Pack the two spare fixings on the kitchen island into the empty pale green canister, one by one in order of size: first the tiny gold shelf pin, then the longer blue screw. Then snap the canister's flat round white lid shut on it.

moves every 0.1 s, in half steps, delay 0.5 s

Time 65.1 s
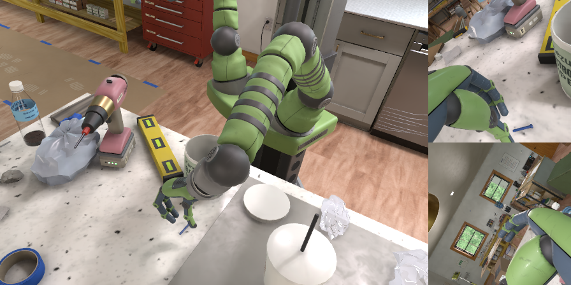C540 R469573492527491404404500473118t515472641i523610644m506610644e511558638 L491660372505600498592495462033t515483647i523435644m507435644e551579441

L504542511t500499500i500499500m499500500
L502524504t500497500i500501500m500501500
Lt500501499m500501500
L502502501t500498500i500502500
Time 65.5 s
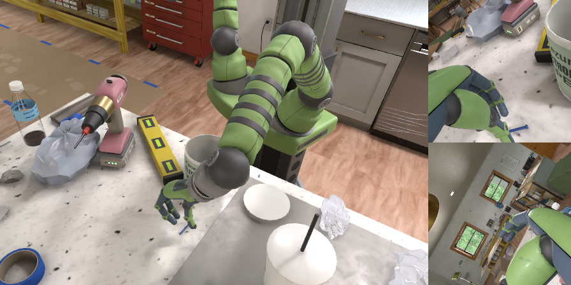C540 R469573492527491404404500473118t515472641i523610644m506610644e511558638 L491664374504600499593495462029t515480647i523437643m506437644e551579442

Lt501494500i499504499m500502499
Lt501491500i499505499m500503499
L502502501t501492500
Lt500492501i500504500m500503500
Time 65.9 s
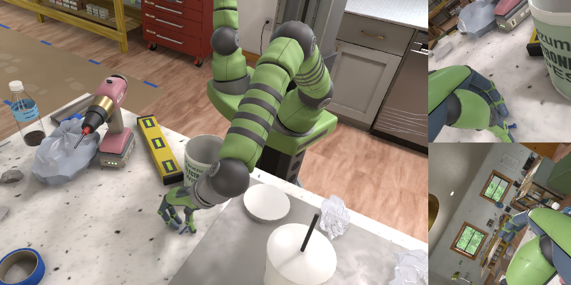C540 R469573492527491404404500473118t515472641i523610644m506610644e511558638 L492672376504600499593496462026t515479647i523438643m506439643e551579442

Lt500492500i500504499m500504500
Lt500492500i500504499
Lt501492500
Lt501493500i500503500m500503500
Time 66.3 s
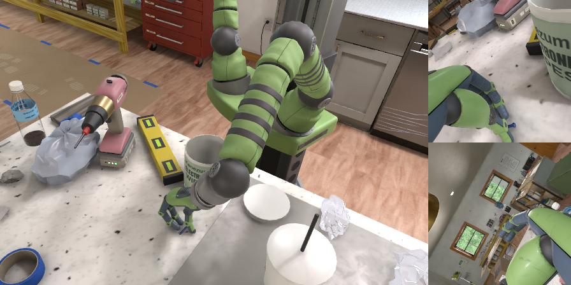C540 R469573492527491404404500473118t515472641i523610644m506610644e511558638 L492672376504600499593496462018t515475646i522443642m506441643e551579442

Lt501493500
Li500502500
Lt501493500i500502500m500502500
Li500502500m500502500
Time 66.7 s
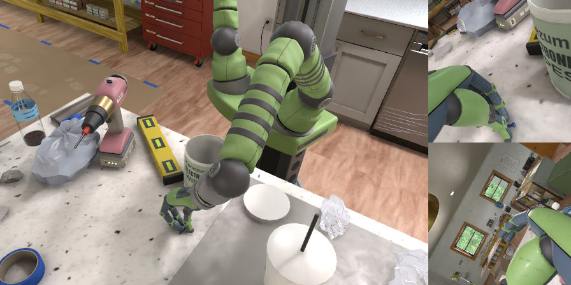C540 R469573492527491404404500473118t515472641i523610644m506610644e511558638 L492672376504600498593496462008t515469647i522447642m506445643e551579442

hold
Lt500493499i500502499m500502499
hold
Lt500494499i500501500
Lt501496500i500500501m500502500
Li500501501
